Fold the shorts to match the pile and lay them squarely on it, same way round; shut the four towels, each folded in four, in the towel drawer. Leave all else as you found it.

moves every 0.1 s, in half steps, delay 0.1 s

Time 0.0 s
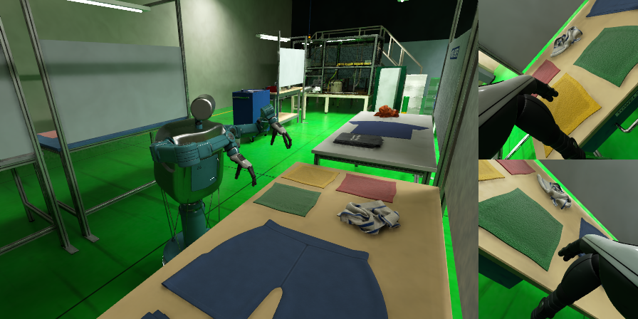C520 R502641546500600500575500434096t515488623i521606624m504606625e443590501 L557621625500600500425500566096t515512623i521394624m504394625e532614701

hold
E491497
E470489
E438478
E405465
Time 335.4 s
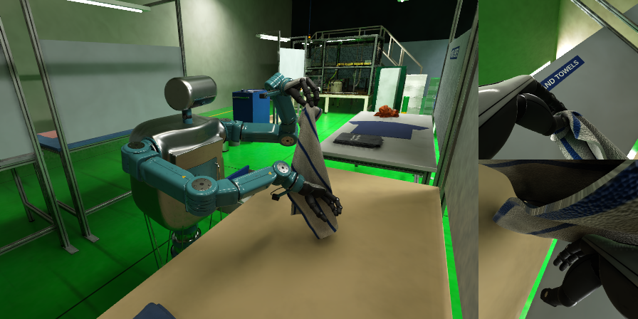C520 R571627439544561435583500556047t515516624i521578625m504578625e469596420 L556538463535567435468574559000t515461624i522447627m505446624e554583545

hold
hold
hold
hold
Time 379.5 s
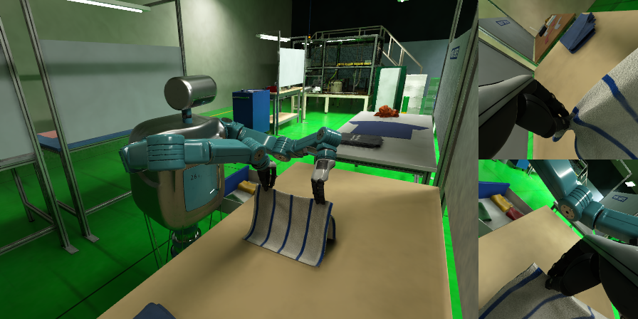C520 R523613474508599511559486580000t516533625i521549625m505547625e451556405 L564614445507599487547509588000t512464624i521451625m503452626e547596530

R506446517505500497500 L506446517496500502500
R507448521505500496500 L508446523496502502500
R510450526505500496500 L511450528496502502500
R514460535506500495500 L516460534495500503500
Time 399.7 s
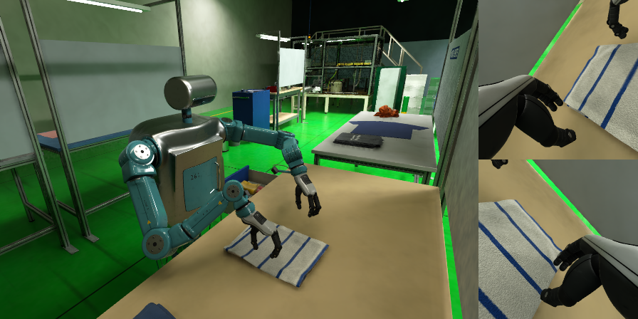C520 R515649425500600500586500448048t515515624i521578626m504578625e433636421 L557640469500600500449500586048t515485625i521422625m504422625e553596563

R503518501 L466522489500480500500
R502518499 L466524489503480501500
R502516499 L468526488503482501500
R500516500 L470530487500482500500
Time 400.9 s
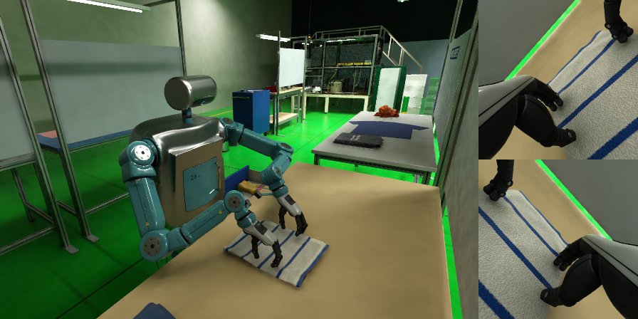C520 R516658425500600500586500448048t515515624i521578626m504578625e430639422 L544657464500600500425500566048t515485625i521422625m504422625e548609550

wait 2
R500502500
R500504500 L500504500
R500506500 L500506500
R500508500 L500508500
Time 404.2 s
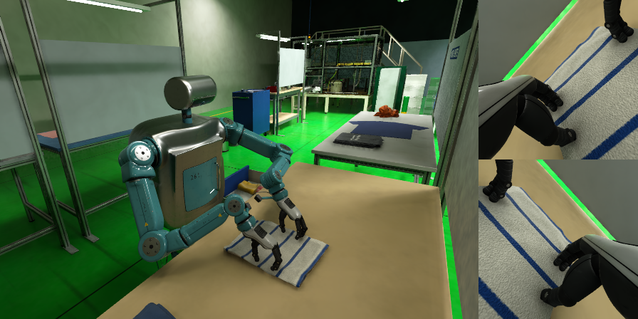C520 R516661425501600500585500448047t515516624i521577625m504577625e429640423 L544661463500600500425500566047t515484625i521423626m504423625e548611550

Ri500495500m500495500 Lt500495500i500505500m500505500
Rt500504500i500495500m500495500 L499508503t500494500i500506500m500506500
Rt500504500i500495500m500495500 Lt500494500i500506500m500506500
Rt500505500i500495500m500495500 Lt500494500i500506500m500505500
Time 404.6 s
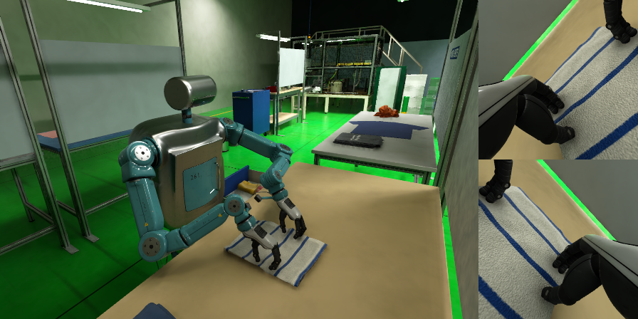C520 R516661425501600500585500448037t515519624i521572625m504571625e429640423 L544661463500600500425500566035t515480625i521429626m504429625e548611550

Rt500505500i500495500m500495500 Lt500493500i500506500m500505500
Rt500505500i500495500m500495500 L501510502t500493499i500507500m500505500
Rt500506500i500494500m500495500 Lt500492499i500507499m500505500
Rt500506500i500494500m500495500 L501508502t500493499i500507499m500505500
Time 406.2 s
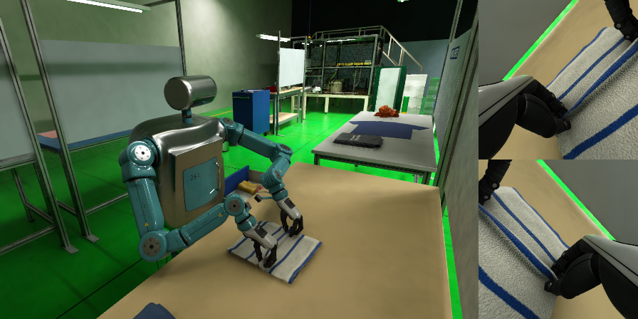C520 R516661425501600500585500448007t515530625i521553625m504552626e429640423 L544661463500600500425500566004t515466625i522448626m504447625e548611550

Rt505541480i497475487m501487492
Rt505540480i497475487m501486492 Li497529485
Lt506461480m502513493
Rt505540480i497475487 L501508502502500499500
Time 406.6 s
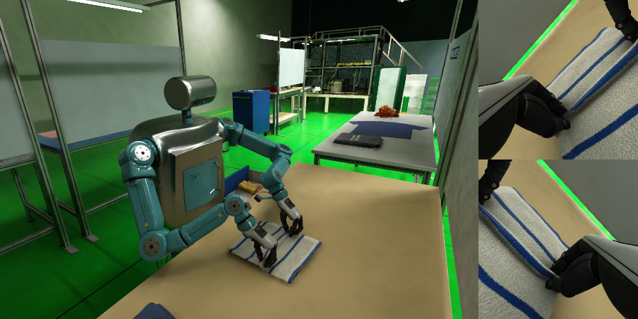C520 R516661425501600500585500448003t515533625i522551625m504552626e429640423 L544661463500600500425500566004t515466624i521448626m503447625e547611550

Rm502485492 L501510502
R499508498t505541479i497474486
hold
Lm496512494
R499506498i497474486m502485492 L501508502
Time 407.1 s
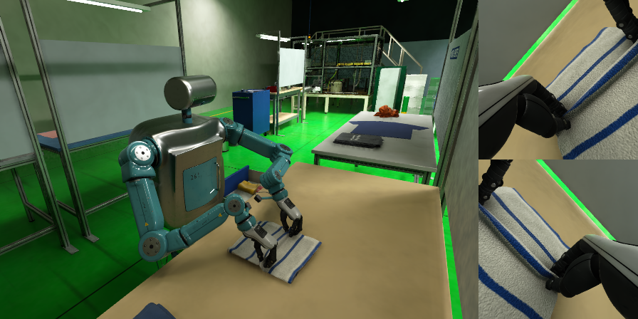C520 R516661425501600500585500448003t515533625i521550625m503551626e429640423 L544661463500600500425500566003t515466625i521448626m508448625e547611550

hold
Lt506460480m502512494
Rt505542479 Li497529484
L501510502
Lt506459479
hold
hold
hold
hold
L502508504
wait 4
R498498501 L501500502500500500500
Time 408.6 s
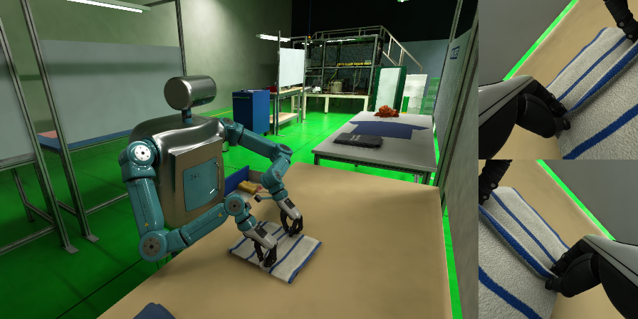C520 R516661425501600500585500448003t515533625i521550625m505551626e429640423 L544661463500600500425500566002t514466625i521448626m502449624e547611550

R498486501498498501500 L499488503
R500474500 L501474502
R499464498497500499500 L501464502499500498500
R500456500 L501456502
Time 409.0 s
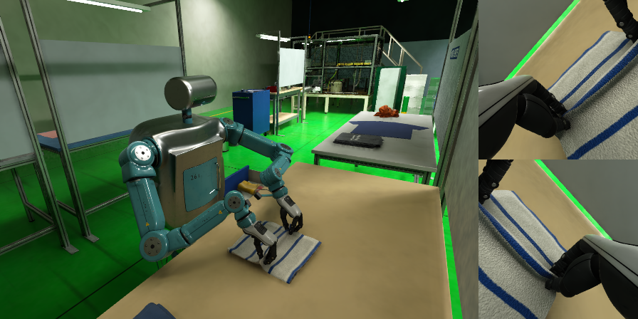C520 R516657425500600500586499448003t515533625i521550625m506551626e430639423 L544657463500600500425500566002t514466625i521448626m502449624e548610550

R500452500499500498500 L501452502499500498500
R500450500498500496500 L502448499497500497500
R499448498495500494500 L502448499495500494500
R500446500495500494500m500485491 L501448502495500494500e509474500
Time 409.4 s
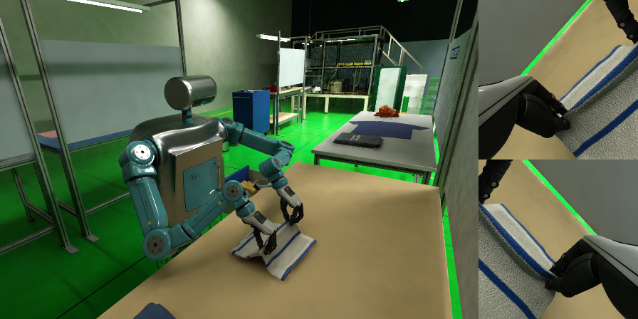C520 R516647425503600498585497448003t515533625i521550626m506551626e433637421 L544647463502600498425503566002t514466625i521448626m502449624e549606550

R502446499495500494500t505542479 L503446501495500494500e509472500
R504448500495500494500 L504446500495500494500e508474498
R506448499495500494500 L505448497495500494500
R506448499496500491500 L506448499494500492500
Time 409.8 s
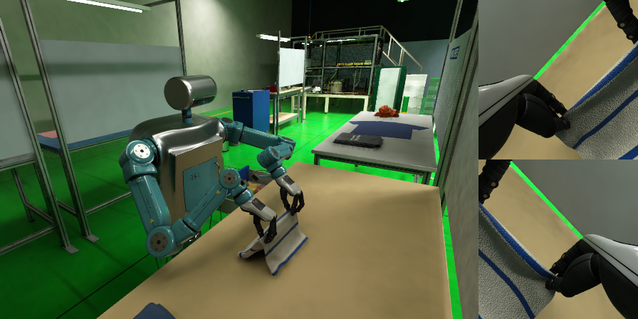C520 R517635425508600494585490448003t515533625i521550626m503551626e437634420 L545635463507600494425510566002t514466624i521448626m502449625e551601550

R505448497496500491500i497473486 L506448499492500493500
R509450496493500490500 L512448497491500491500i496530484
R515450493492500488500t506543479 L515452495490500489500
R518454492492500488500m502484491 L518454492490500489500
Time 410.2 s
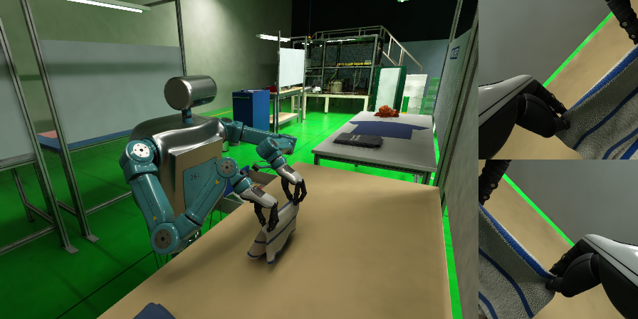C520 R519624425515598490584482449003t515533625i521550625m503551626e442630419 L547624463513598488426518565002t515465624i522448626m502449625e552597550

R520458491492500488500 L520458491491500491500
R523464492493500490500i497473485 L522464490491500491500
R521470493494498492500 L521470493494500492500m504512493e504482505
R516476492495498494500 L517476494495500494500
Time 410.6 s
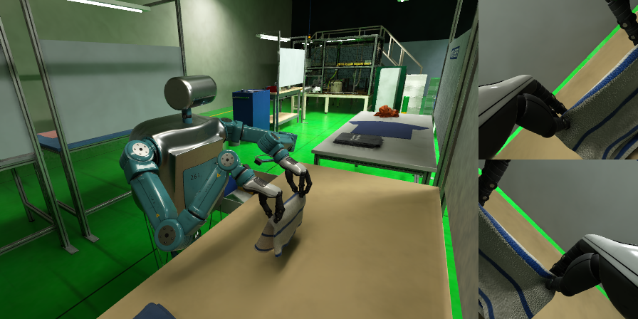C520 R524616423523596486582473450002t515533625i521550626m505551627e445627418 L552616460520596482428527564002t515465624i522448626m501449625e553594550

R513482494497500495500 L513482494496500495500
R507490497 L507488497
R502496499499500498500
L500500500
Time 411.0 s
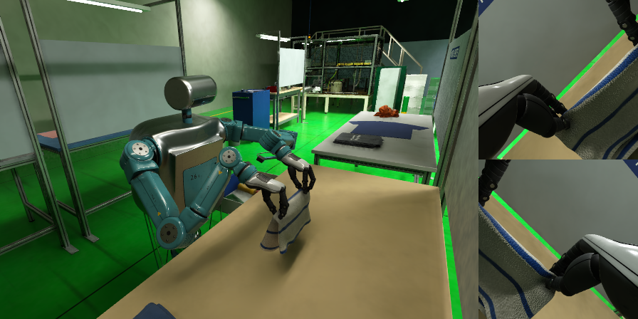C520 R526612422526595484582470451002t515534625i521551626m505551627e447625417 L554612460523595480428530563002t515465624i522448626m501449625e554592551

hold
hold
hold
hold
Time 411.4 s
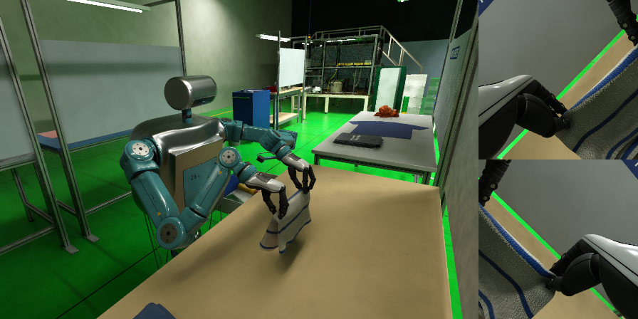C520 R526612422526595484582470451002t515534625i521551626m505551627e447625417 L554613460523595480428530563002t515465624i522448626m501449625e554592551

hold
hold
hold
B494500500
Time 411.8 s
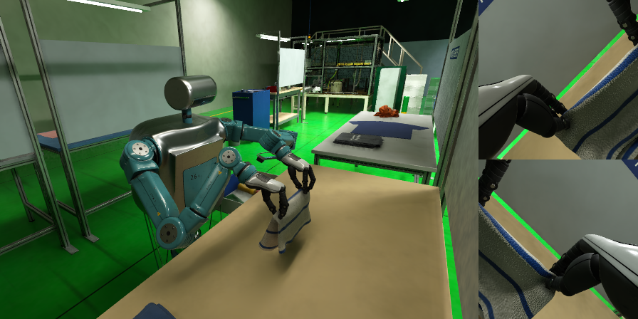C520 R526612422526595484582470451002t515534625i521551626m505551627e447625417 L554613460523595480428530563002t515465624i522448626m501449625e554592551

B482500500
B467501500
B455501500
B446501499
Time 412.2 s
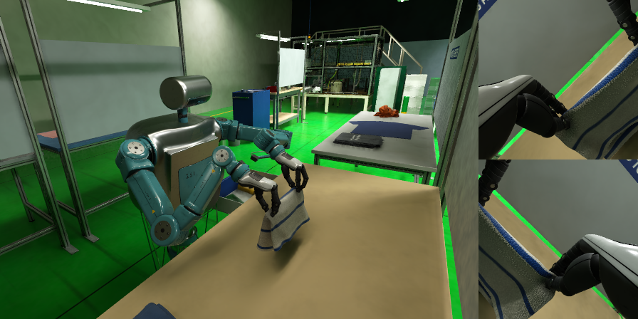C520 R518613427526595484582470451002t515534625i521551626m505551627e441625421 L546613465523595480428530563002t515465624i522448626m501449625e548592555

L498500501499500498500 B441502499
B439502499
B441501500
B446501500
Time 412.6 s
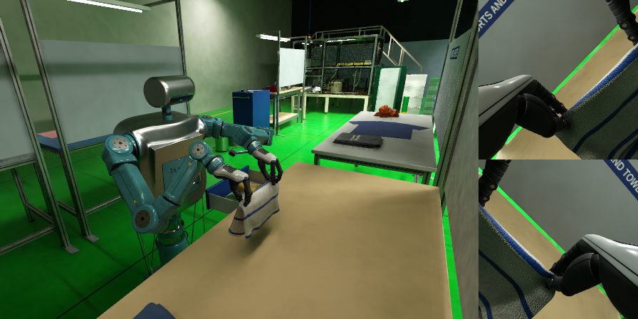C520 R495612445526595484582469451002t515534625i521551626m505551627e416625441 L523613483523595480429531563002t515465624i522448626m501449625e523592574

B455501500
B466501500
B479501500
B491501499
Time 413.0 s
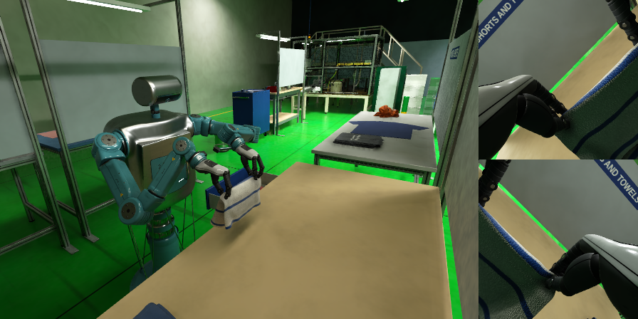C520 R483612455526595484582469451002t515534625i521551626m505551627e405625449 L511612493523595480429531563002t515465624i522448626m501449625e512592583

B493507499
B485518500
B474530500
B466538500
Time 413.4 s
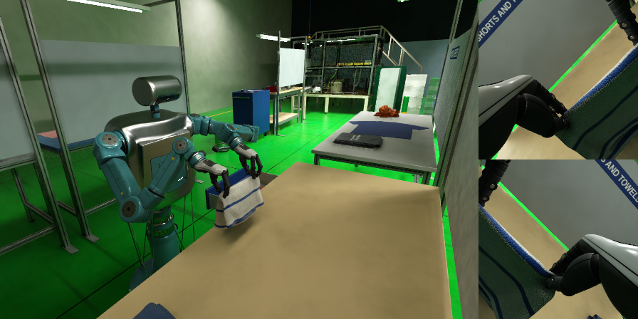C520 R482613461526595484582470451002t515534625i521551626m505551627e403625455 L510613499523595480429530563002t515465624i522448626m501449625e510592588

B462541500
B463539500
B469533499
B477524499
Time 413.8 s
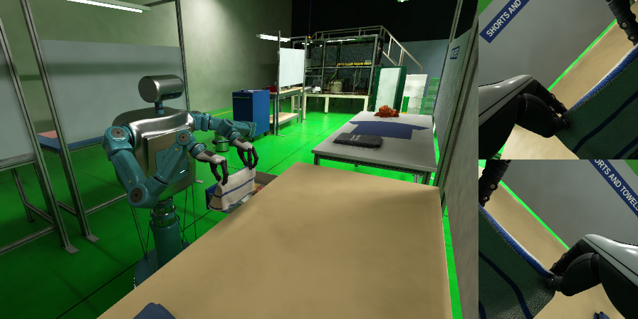C520 R480612485526595484582469451002t515534625i521551626m505551627e401625478 L508613523523595480429531563002t515465624i522448626m501449625e508592611

B488513500
B497506500
B500510500
B497522500
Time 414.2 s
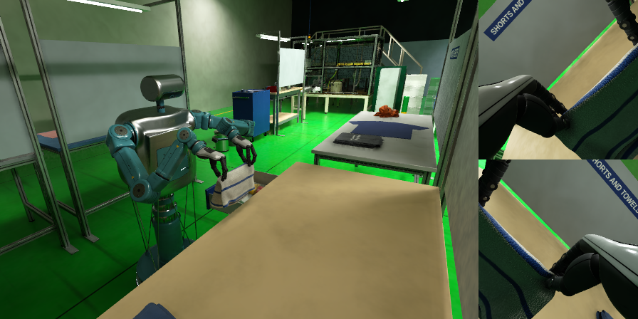C520 R479613492526595484581469451002t515534625i521551626m505551627e400625488 L507613530523595480429531563002t515465624i522448626m501449625e507592621

B494534500
B491545500
B490553499
B489559499
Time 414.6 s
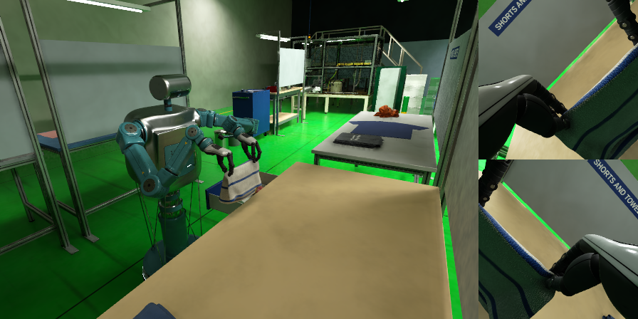C520 R486613506526595484581470451002t515534625i521551626m505551627e406625500 L515613544523595480429531563002t515465624i522448626m501449625e514592633

B489563500
B488564500
B488564499
B489561499
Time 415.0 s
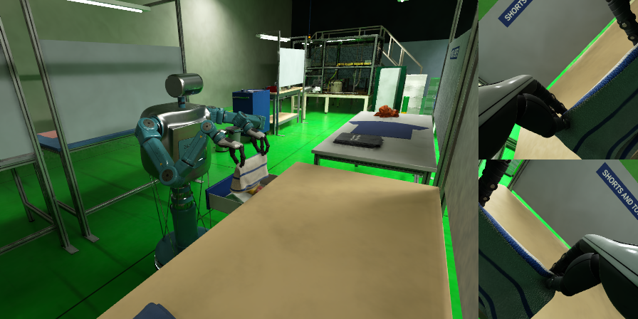C520 R499613531526595484581470450002t515534625i521551626m505551627e418625524 L527613569523595480429531563002t515465624i522448626m501449625e526592657

B490557499
B491550500
B492541500
B494531500
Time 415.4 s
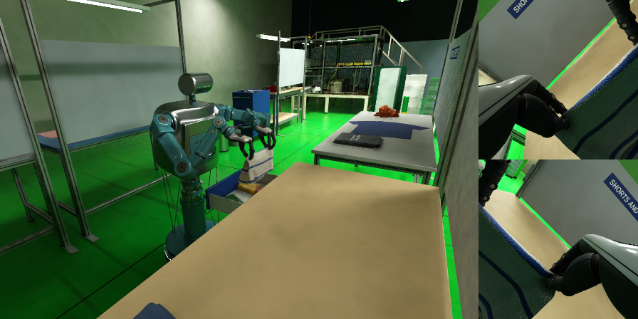C520 R510612553526595484581470450002t515534625i521551626m505551627e430625547 L538613591523595480429531563002t515465624i522448626m501449625e537592679

B496521500
B499510500
hold
hold
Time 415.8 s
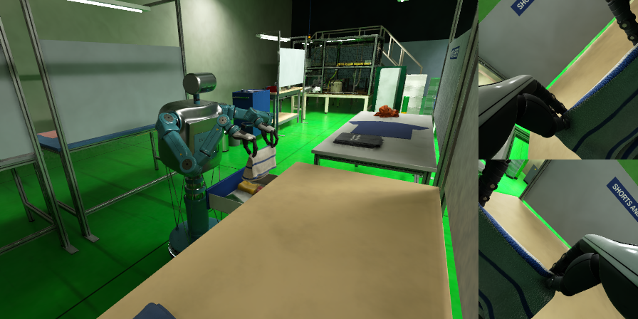C520 R514612560526595484581470450002t515534625i521551626m505551627e434625556 L542613598523595479429531563002t515465624i522448626m501449625e542592689

hold
hold
hold
hold
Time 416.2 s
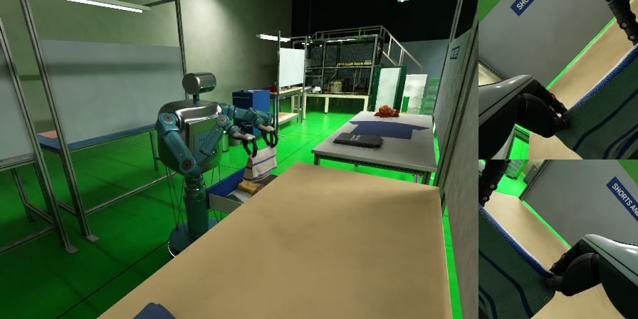C520 R513612560526595484581470450002t515534625i521551626m505551627e434625556 L542613597523595480429531563002t515465624i522448626m501449625e542592688

hold
hold
hold
hold
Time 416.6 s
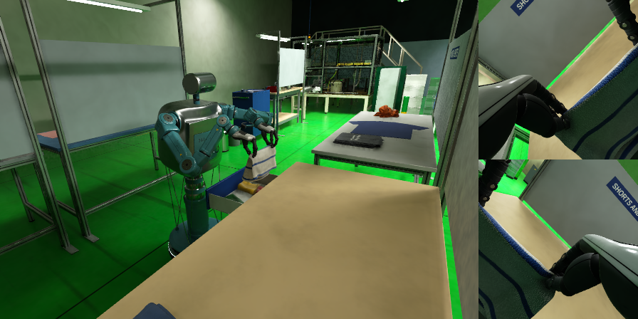C520 R513612560526595484581470450002t515534625i521551626m505551627e434625556 L542613597523595480429531563002t515465624i522448626m501449625e542592688

hold
hold
hold
hold
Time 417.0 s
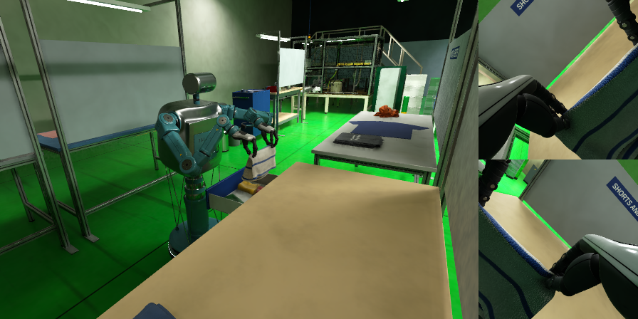C520 R513612560526595484581470450002t515534625i521551626m505551627e434625556 L542613597523595480429531563002t515465624i522448626m501449625e542592688

hold
hold
hold
hold
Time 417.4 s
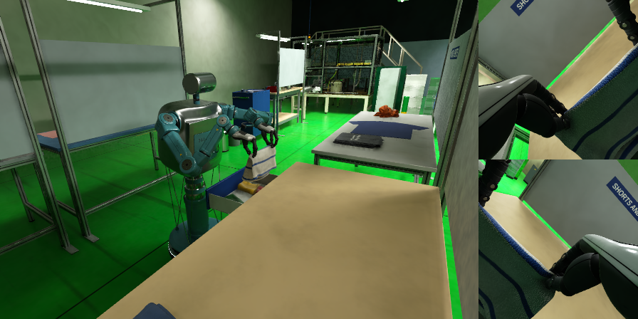C520 R513612560526595484581470450002t515534625i521551626m505551627e434625556 L542613597523595480429531563002t515465624i522448626m501449625e542592688

hold
hold
hold
hold
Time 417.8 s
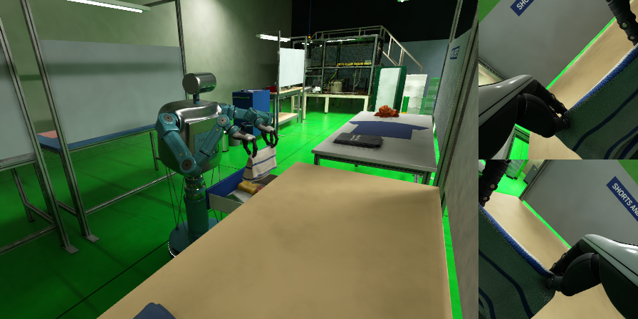C520 R513612560526595484581470450002t515534625i521551626m505551627e434625556 L542613597523595480429531563002t515465624i522448626m501449625e542592688

hold
hold
hold
hold
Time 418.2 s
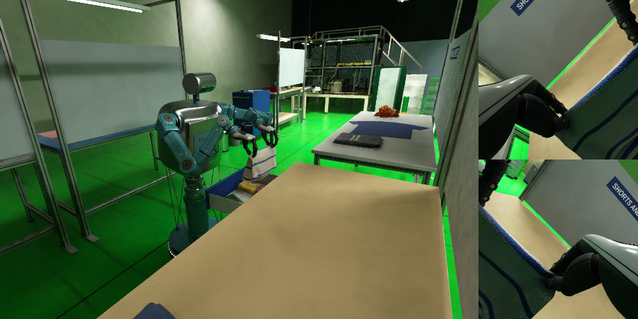C520 R513612560526595484581470450002t515534625i521551626m505551627e434625556 L542613597523595480429531563002t515465624i522448626m501449625e542592688

hold
hold
hold
hold
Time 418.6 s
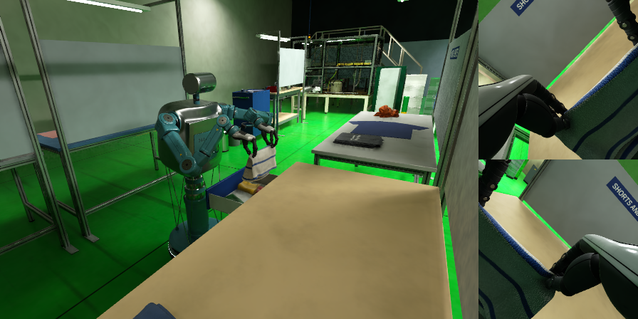C520 R513612560526595484581470450002t515534625i521551626m505551627e434625556 L542613597523595480429531563002t515465624i522448626m501449625e542592688

hold
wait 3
R494506505 L494504505
R486512509499498498500 L487510510499500498500
R483516510498498496500 L482516513496498497500
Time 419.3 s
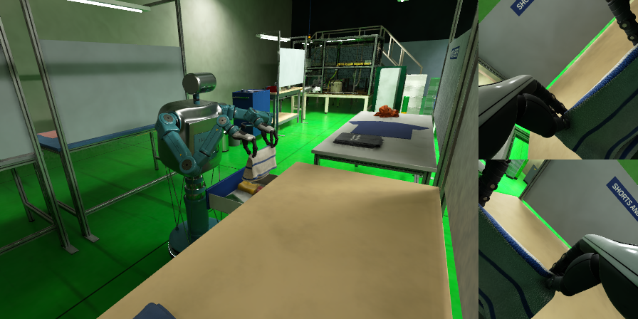C520 R513613560526595484581470450002t515534625i521551626m505551627e434625556 L541613598523595480429531563002t515465624i522448626m501449625e542592688

R482520513497498495500 L478518515496498497500
R478526515 L475522518496498497500
R476530516498498496500 L475526518498498496500
R478536515497498495500 L475534516496496495500
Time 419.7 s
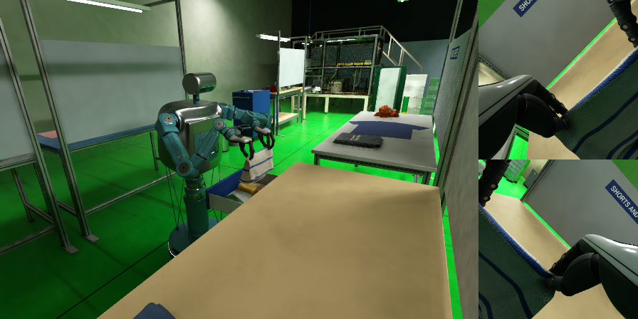C520 R509617563529594483581467452002t515534625i521551626m505551627e429630557 L537617601525594478429534562002t514465624i522448626m501449625e542595690

R482542513497498493500 L476540516496496495500
R486546509495498494500 L484546512495498494500
R490548507495498494500 L488548508495500494500e492526511
R493550503497500493500 L491550504495500494500e492524511
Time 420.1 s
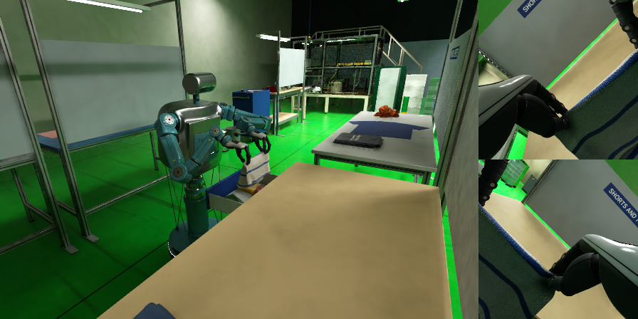C520 R505625565533592481580462454002t515534625i521551626m505552627e419636558 L532625604529592476429538559002t514465624i522448626m501449625e540601692

R493550503497500493500 L493550503495500494500e492526511
R495550503495500494500 L495550504495500494500
R496548502497500493500 L497550504495500494500
R498544501495500489500 L497546504494500492500
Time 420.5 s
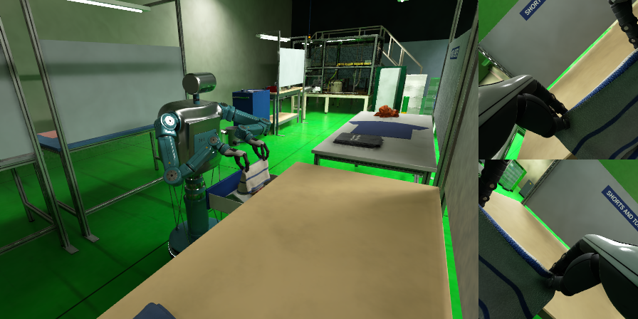C520 R504636566538590478578456455002t515534625i521551626m505552627e409641560 L531635604533590472431544558002t514465624i522448626m501449625e538607694

R497540499492500488500 L498542501490500489500
R499536498491500486500 L500536500490500487500
R503532496490500485500e464508508 L504534498490500487500
R508528494491500482500 L508530494489500485500
